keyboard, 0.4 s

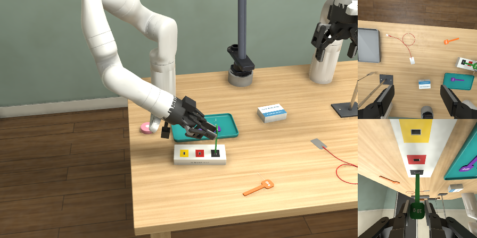R 77 682 851, 82 57 -1, 2 0 100, 29. L 414 464 896, 0 100 0, -98 0 -21, 85. Camera 799, -1 60 80, 100 1 0

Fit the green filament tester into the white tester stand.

R> f6 s2 x29
